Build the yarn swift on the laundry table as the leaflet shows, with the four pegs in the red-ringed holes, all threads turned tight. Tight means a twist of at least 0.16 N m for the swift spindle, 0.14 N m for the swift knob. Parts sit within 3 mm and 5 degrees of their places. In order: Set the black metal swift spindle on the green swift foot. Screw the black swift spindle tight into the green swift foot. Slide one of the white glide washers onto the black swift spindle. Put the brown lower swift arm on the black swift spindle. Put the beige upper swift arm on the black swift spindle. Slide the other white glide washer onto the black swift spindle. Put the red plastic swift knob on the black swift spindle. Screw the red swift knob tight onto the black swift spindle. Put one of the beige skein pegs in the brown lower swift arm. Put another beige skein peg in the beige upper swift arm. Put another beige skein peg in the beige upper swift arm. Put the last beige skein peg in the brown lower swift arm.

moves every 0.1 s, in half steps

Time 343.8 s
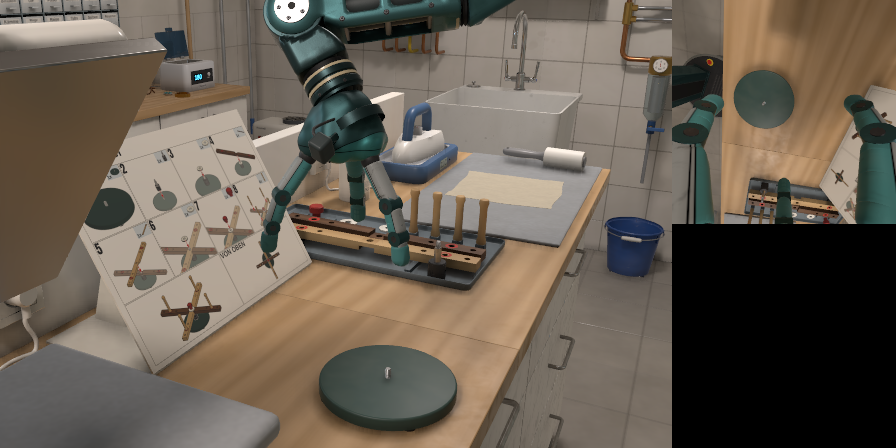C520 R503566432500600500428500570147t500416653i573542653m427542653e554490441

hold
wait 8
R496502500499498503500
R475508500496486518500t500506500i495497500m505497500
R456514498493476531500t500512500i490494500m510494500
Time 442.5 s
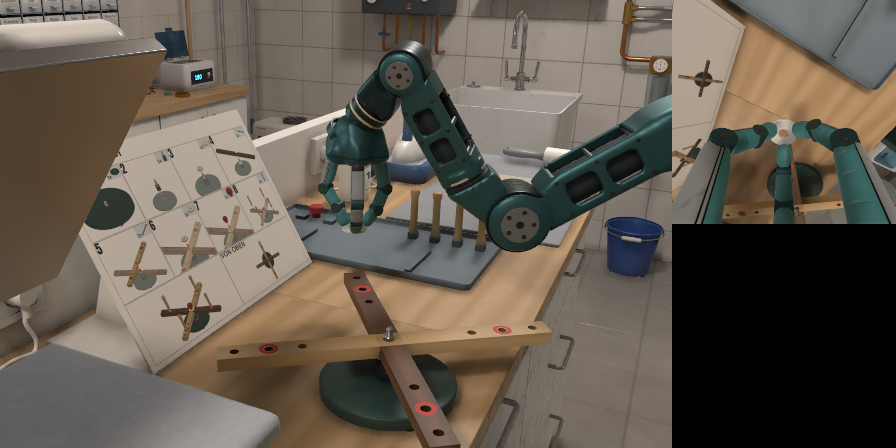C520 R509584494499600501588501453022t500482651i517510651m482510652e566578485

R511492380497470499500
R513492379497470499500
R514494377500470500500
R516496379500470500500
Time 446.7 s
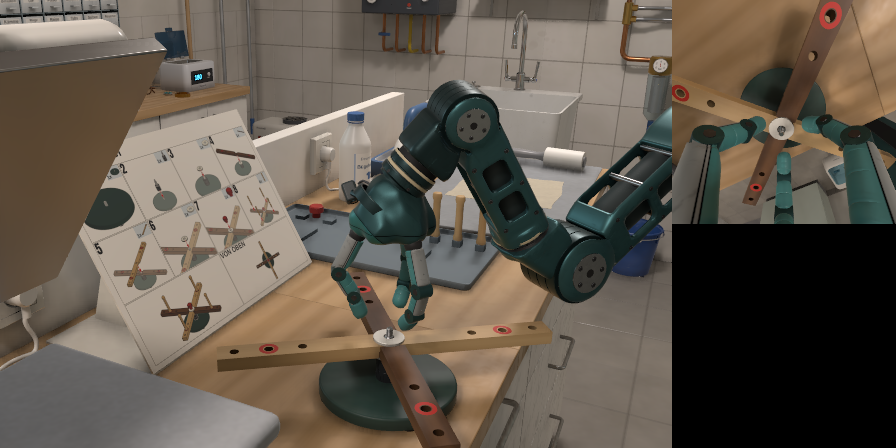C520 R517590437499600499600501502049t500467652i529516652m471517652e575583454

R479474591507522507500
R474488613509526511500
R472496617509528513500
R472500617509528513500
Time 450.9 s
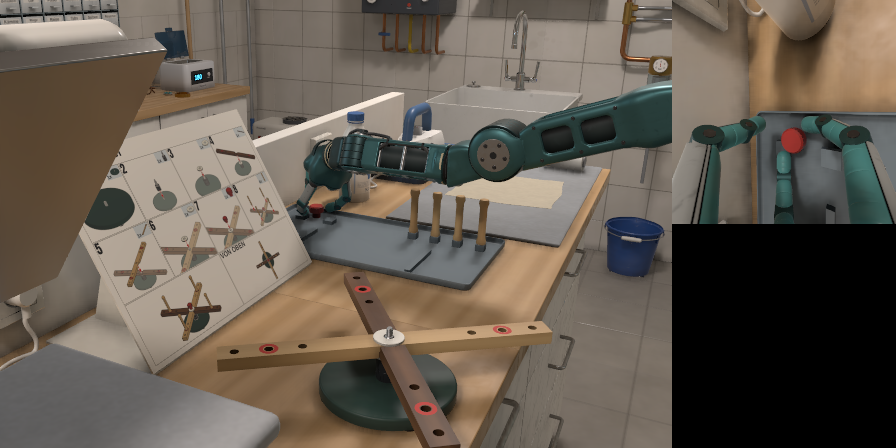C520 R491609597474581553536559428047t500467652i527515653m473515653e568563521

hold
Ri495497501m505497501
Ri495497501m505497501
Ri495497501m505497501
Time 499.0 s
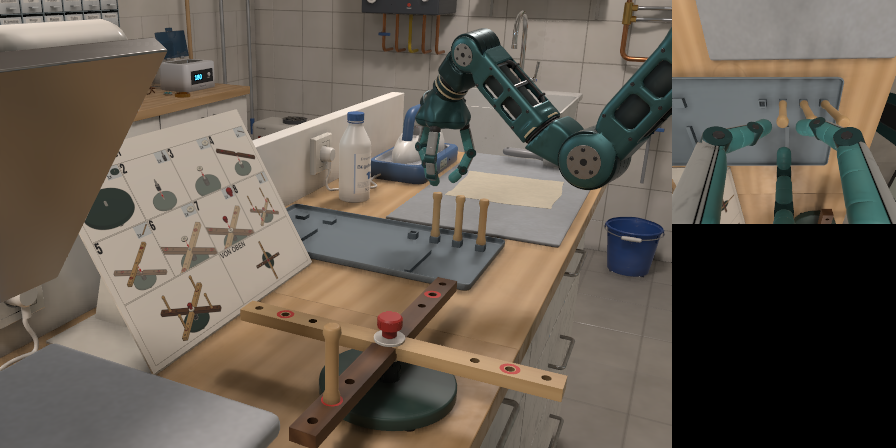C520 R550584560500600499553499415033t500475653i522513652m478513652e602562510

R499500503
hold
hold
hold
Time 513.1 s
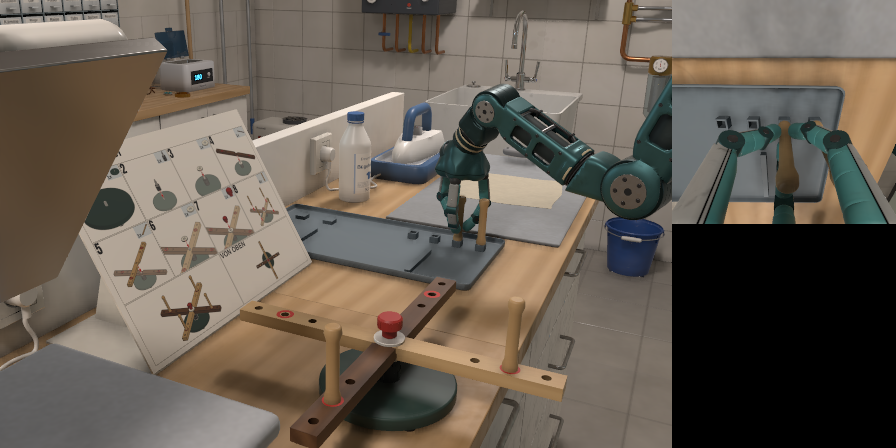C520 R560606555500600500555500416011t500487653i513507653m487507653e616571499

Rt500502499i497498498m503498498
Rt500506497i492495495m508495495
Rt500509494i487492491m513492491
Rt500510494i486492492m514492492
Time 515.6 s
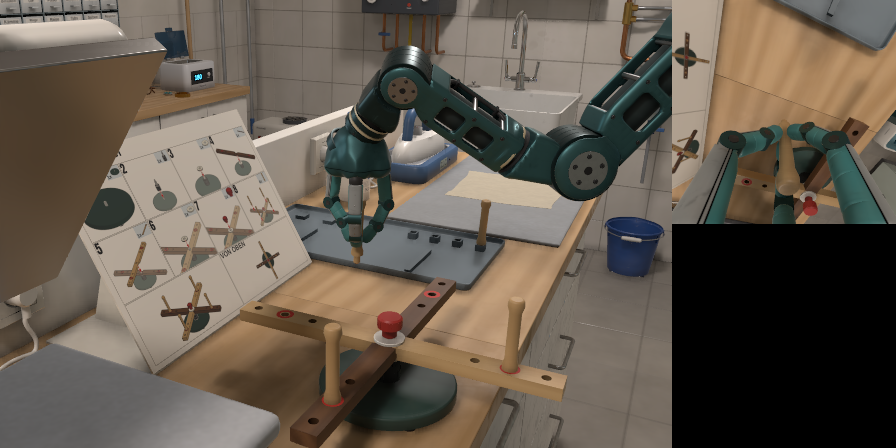C520 R507586482501600500582500442008t500489651i511507652m488507652e581555476

R428490403498482501500
R433488407499482503500
R440488417499484503500
R448490429498486501500
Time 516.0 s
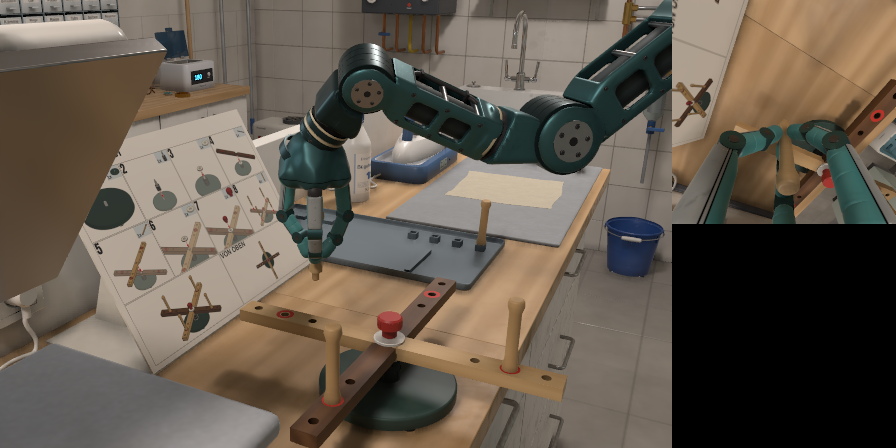C520 R493583462501600501589500454008t500489651i511507652m488507652e571543467

R457492442498488501500
R465494454499492503500
R475496466499494503500
R487498480
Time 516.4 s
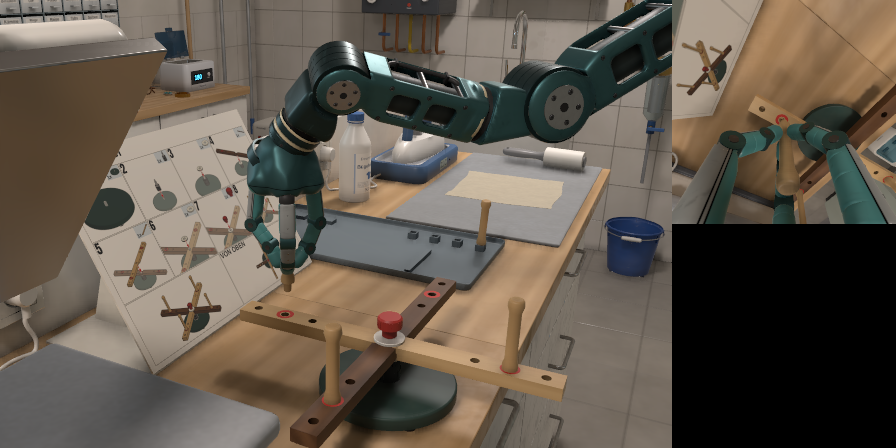C520 R485582451500600501592500460008t500489651i511507652m488507652e565532461

hold
hold
hold
hold
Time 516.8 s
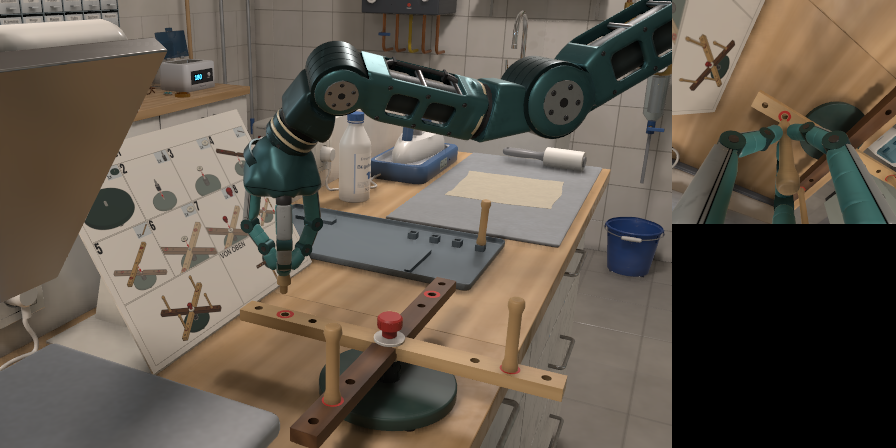C520 R485582450500600500592500460008t500489651i511507652m488507652e565532461

hold
R499512498495500496500
R499524498493500493500
R499528498
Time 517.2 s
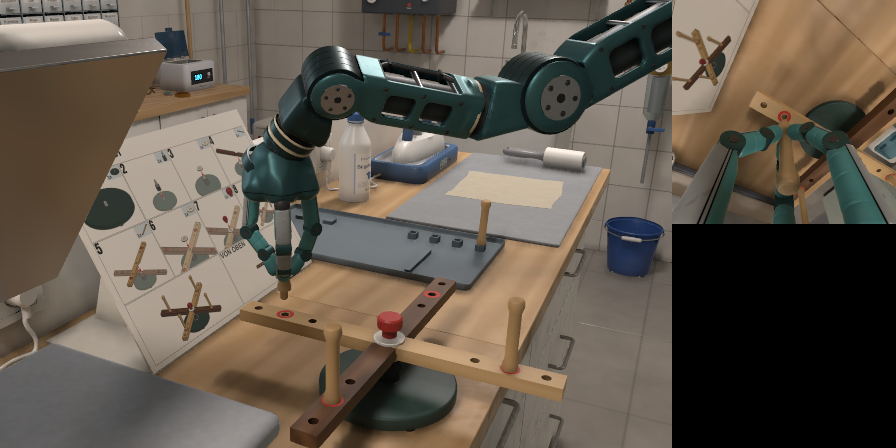C520 R485585450503600498592497460008t500489651i511507652m488507652e563530461

R501526497
R501522497
R502518499
R500514500t500508496i487494492m514493492
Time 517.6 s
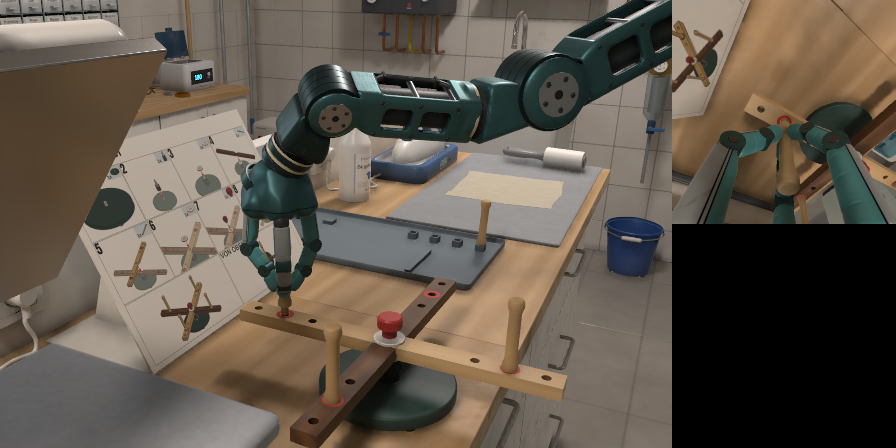C520 R485590449503600497592496460008t500489651i511507652m488507652e563530461

R500514500i486494492m514493492
R500514500i486494492
R500514500i487494493m514493492
Ri487494493m514493492
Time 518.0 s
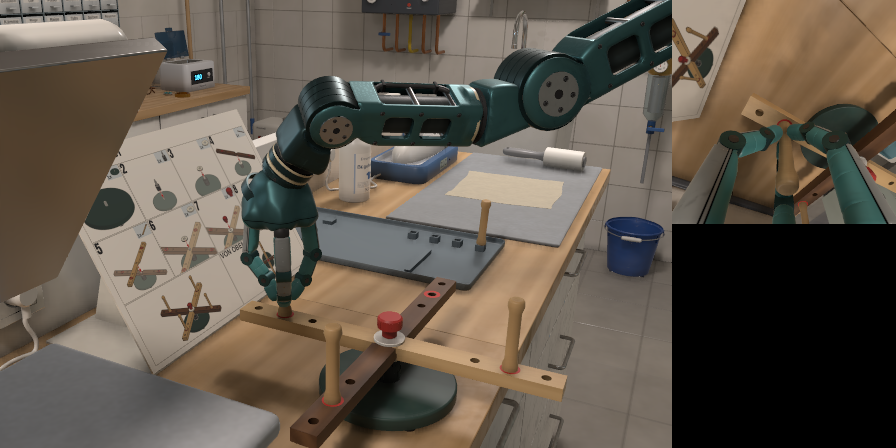C520 R485593449503600497592496460008t500489652i511507652m488507652e563529461

Ri487494493m514493492
Ri487494493m514493492
Ri487494493m514493492
Rt500506497i490495495m510495495
Rt500502499i496498498m504498498
Rt500499500i501500500m499500500
Rt500499500m499501500
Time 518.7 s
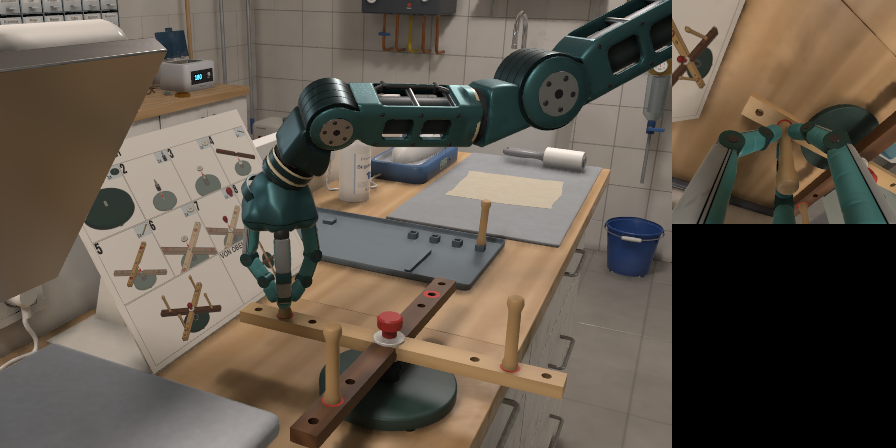C520 R485593449503600497592496460011t500488652i513507652m487508652e563529461

Rt500498500i501501500m499501500
Rt500498500i502501500m498501500
Rt500494500i505503500m495503500
Rt500489500i509505500m492505500
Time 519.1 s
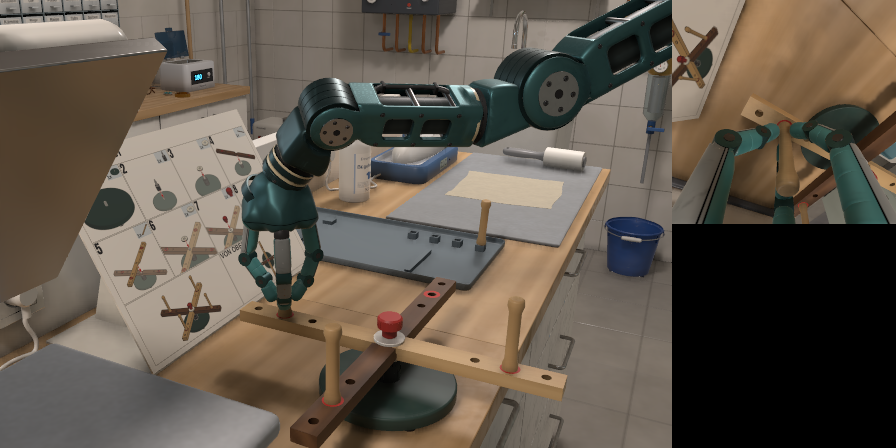C520 R485593449503600497592496460016t500485652i515508652m485509652e563529461

R501494502i507504500
R501468502
R501438502
R502408503
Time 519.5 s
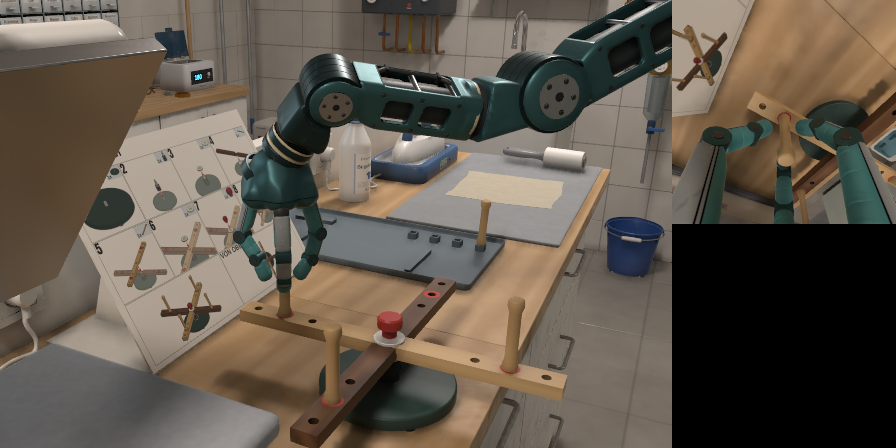C520 R485584449503600497592496460033t500475652i521512652m478513652e563530461

R511396512499500498500
R538426535499502498500
R563464559502506499500
R580488574502508499500
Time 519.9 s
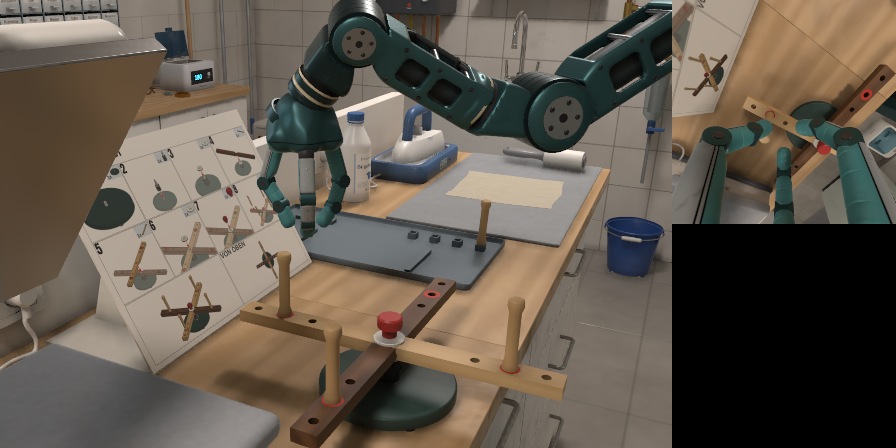C520 R494570458502600497590497457033t500475652i522512652m478513652e567537465

R589494583501508497500
R594502587501508497500
R593504589502508499500
R592506590503508498500
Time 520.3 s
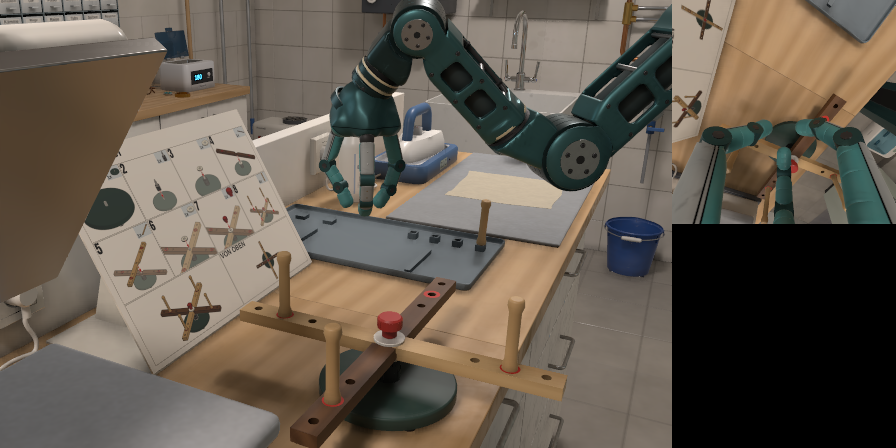C520 R513570477501600497588498452033t500475652i522512652m478513652e578552474

R590508592502510496500
R587512594501510497500
R584516598502512499500
R581518600503520498500
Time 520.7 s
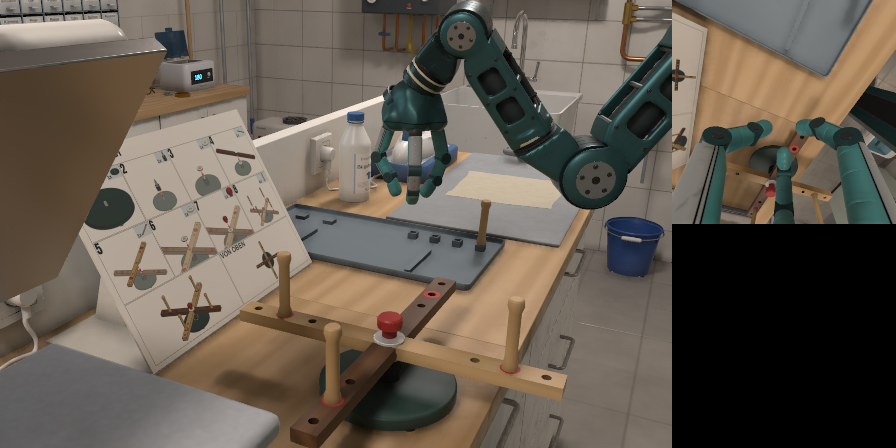C520 R532572497501600498583498445033t500475652i522512652m478513652e590561484

R580518598502530499500
R577518598502536499500
R575520599502536499500
R574522600502536499500
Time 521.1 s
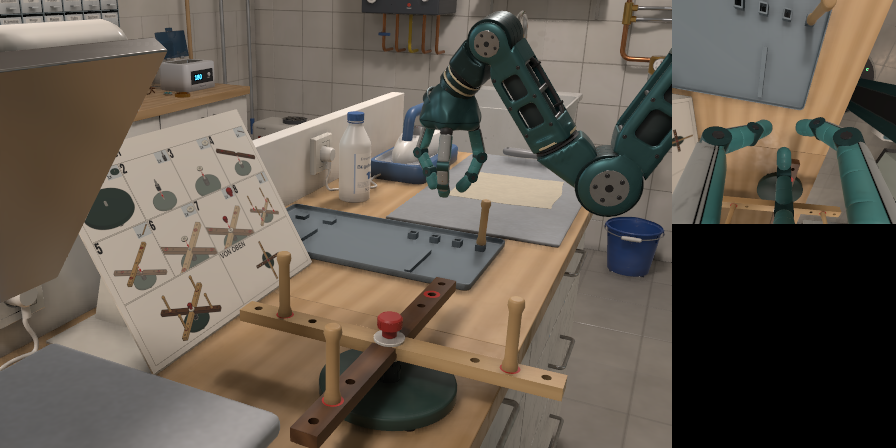C520 R548576519500600498566499425033t500475652i522512652m478513652e601567492

R572524601502536499500
R569522596503536498500
R562522589503532498500
R554520577502528499500
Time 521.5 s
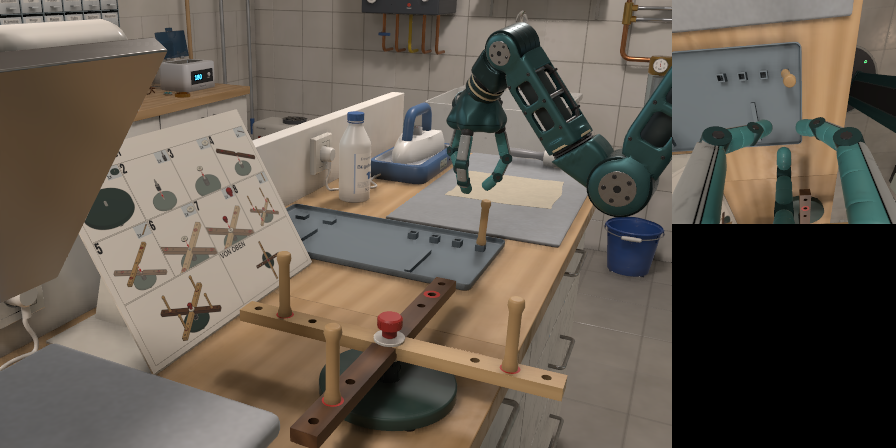C520 R562581539500600499546499411033t500475652i522512652m478513652e609569498

R547518567502524499500
R537514555502520499500
R528510542503516501500
R518506527503510501500
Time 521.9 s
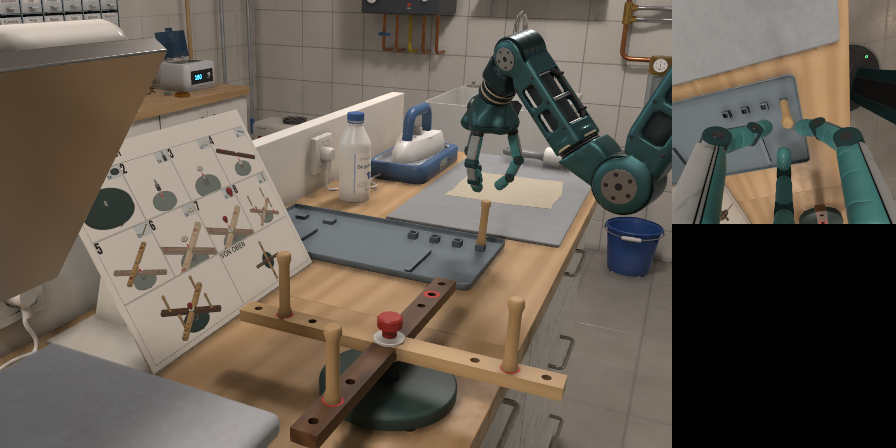C520 R570584550500600499533499405033t500475652i522512652m478513652e613569501

R508502512
hold
hold
hold
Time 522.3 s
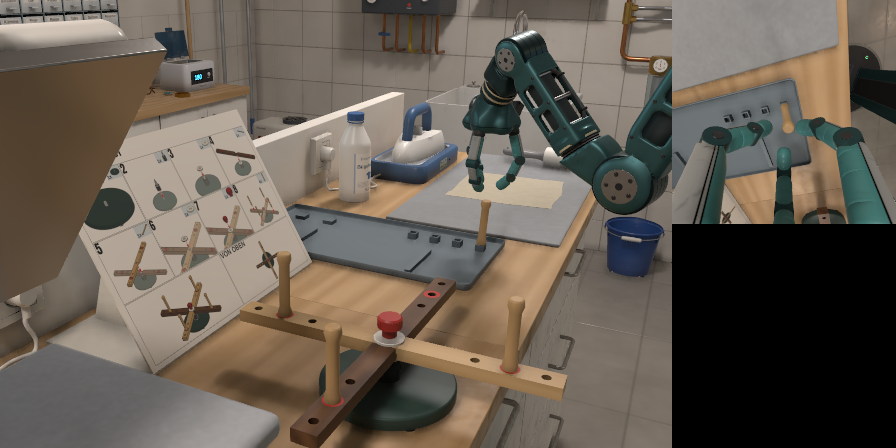C520 R570584551500600500532500405033t500475652i522512652m478513652e613570501

R499504498
R499520488t500501500i497499499m503498499
R499538481500498500500t500505498i493496497m507496497
R499558488t500501500i498499499m502499499
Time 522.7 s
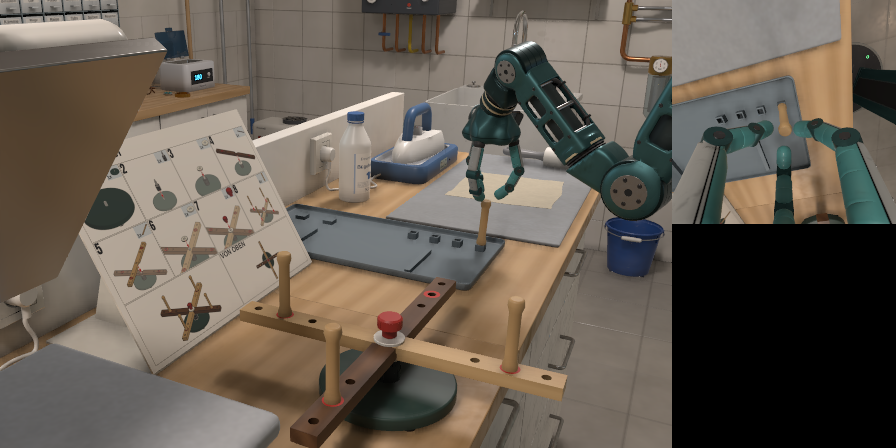C520 R570590549500600500533500406025t500478651i518510651m482510651e616571498

R499568498t500499501i502501501m498501501
R499564503
R501556504
R501544504
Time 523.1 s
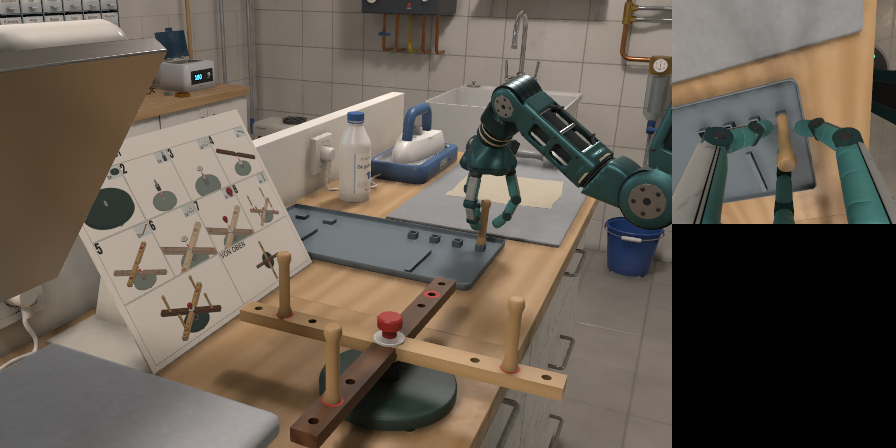C520 R570603549500600499533499406031t500476652i521512652m479512652e621573494

R499532503
R500518500
hold
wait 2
Rt500505500i496498500m504498500
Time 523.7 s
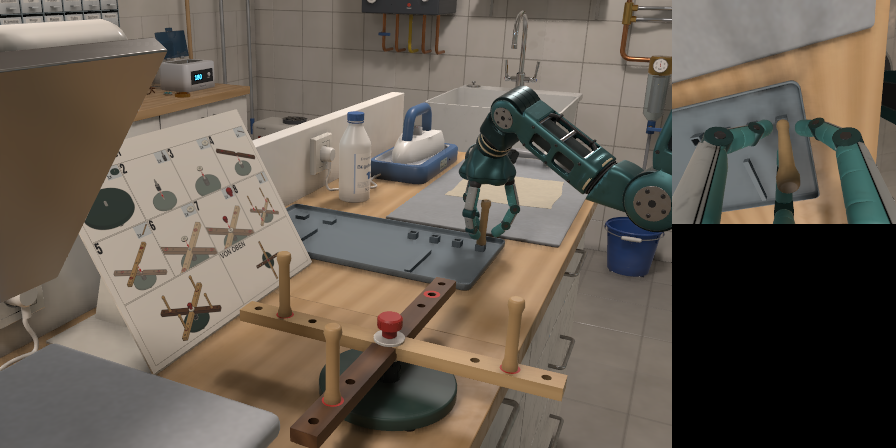C520 R570606549500600500533500406031t500476652i521512652m479512652e622573493

hold
Rt500505500i496498500m504498500
Rt500505500i496498500m504498500
Rt500505500i496498500m504498500
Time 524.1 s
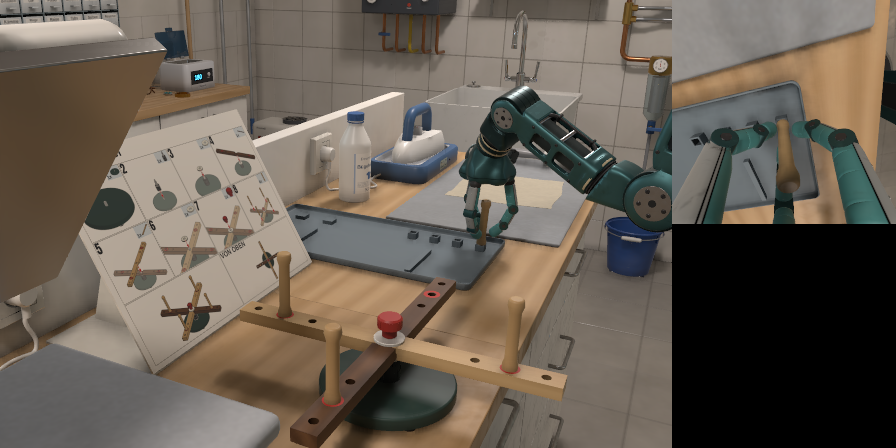C520 R570606549500600500533500406021t500482653i517510652m483510652e622573493

Rt500505500i496498500m504498500
Rt500505500i496498500m504498500
Rt500505500i496498500m504498500
Rt500505500i496498500m504497500
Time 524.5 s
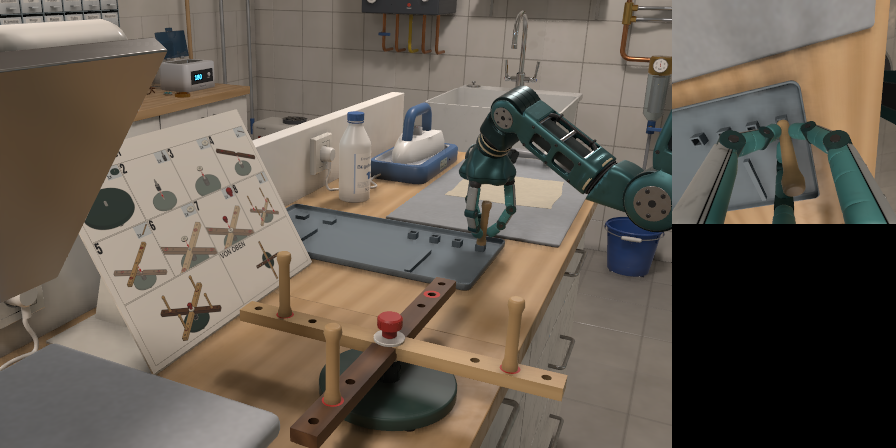C520 R570606549500600500533500406011t500488653i513507653m487507653e622573493

Rt500502499i497498499m503498499
Rt500506496i492495495m508495495
Rt500510494i487493492m513493492
Rt500511493i486492491m513492491
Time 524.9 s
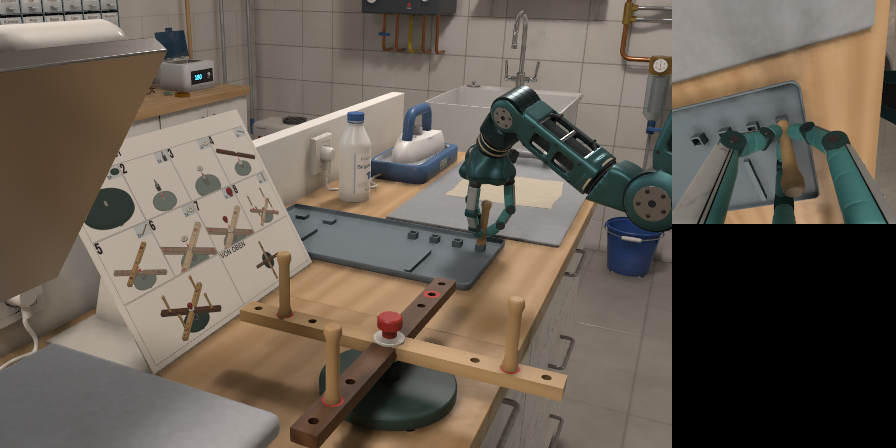C520 R570606549500600500533500406009t500489652i512507652m488507652e622573493

Rt500510494m513493492
Rt500510495
Ri487493493
hold
R500482500
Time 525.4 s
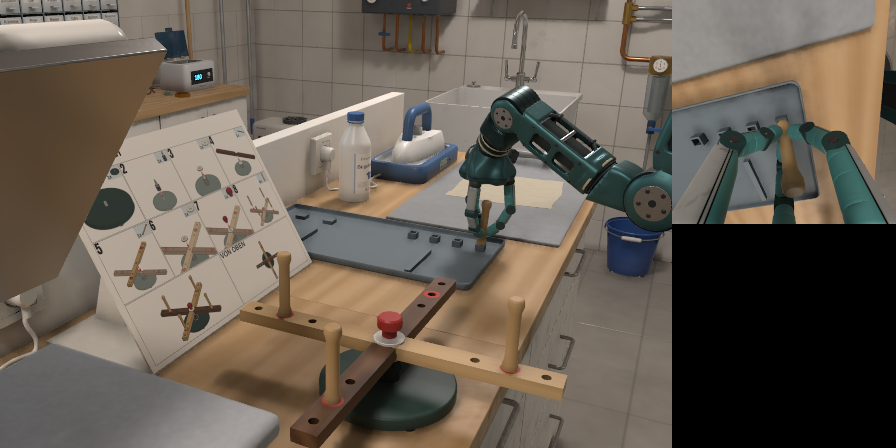C520 R570606549500600500533500406008t500489652i511507652m489507652e622573493

R498450497
R489430476500494500500
R472428440499482498500
R459436410499470498500
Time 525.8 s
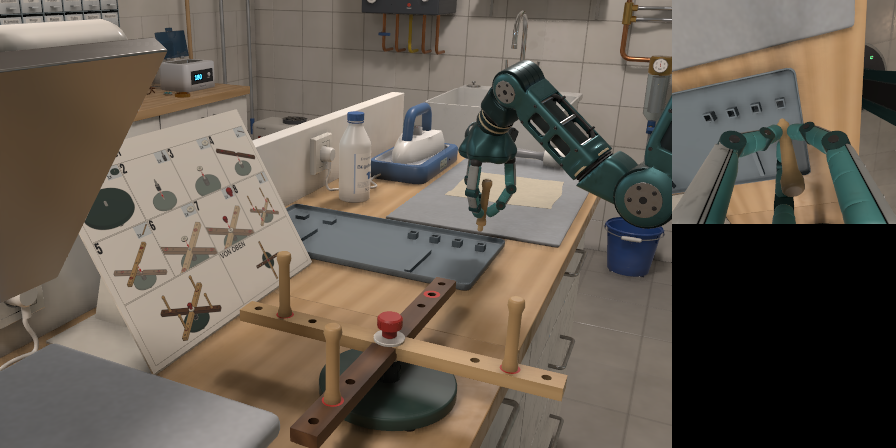C520 R567594543500600500538500408008t500489652i511507652m489507652e618572494

R452448395499462498500
R449458387497458499500
R448468386496458498500
R447476384496460498500
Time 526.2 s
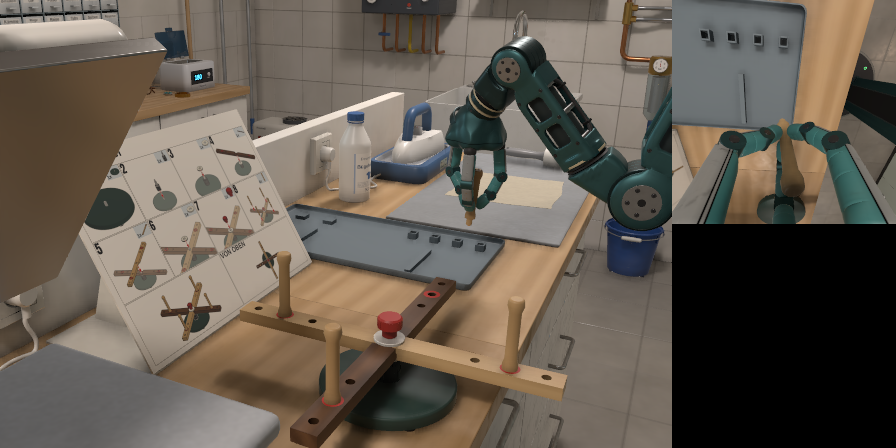C520 R557584520501600500563499423008t500489652i511507652m489507652e612571490

R446482382497460499500
R447490381497458499500
R446496380497458499500
R447498384497460499500
